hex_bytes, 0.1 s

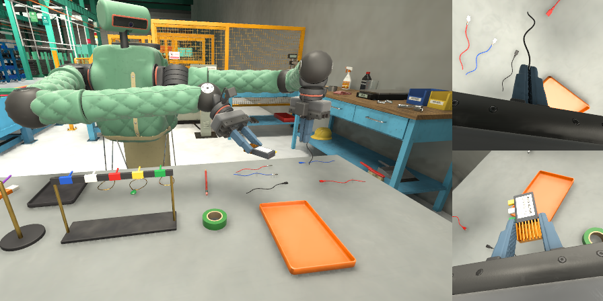R 78 222 599, 63 54 -56, -66 0 -75, 33. L 248 224 686, 0 100 1, 57 0 -82, 2. Camera 1209, 1 37 93, 100 -2 0

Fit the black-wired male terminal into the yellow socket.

800801800800800800C8D6D08087E87FE80073FFF8
